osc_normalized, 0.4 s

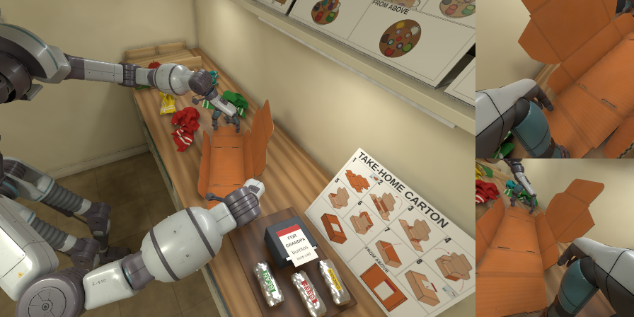R 830 -170 904, -1 16 -99, 52 84 14, 76, tips 21 -7 153, 21 124 154, 8 55 93. L 768 295 882, 1 0 -100, -97 24 -1, 57, tips 21 -5 153, 21 -110 155, 9 -54 93. Base. Camera 748 -696 1659, 5 71 -70, 100 -6 2

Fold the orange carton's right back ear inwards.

[-0.010, 0.000, 0.000, 0.000, 0.000, 0.000, -0.27, 0.000, 0.000, 0.000, 0.000, 0.000, 0.000, 0.000, 0.000, 0.000, 0.000, 0.000, 0.000, 0.000, 0.000, 0.000, 0.29, -0.003, -0.007, -0.002, 0.000, 0.000, 0.000, 0.000, 0.000, 0.000, 0.000, 0.000, 0.000]
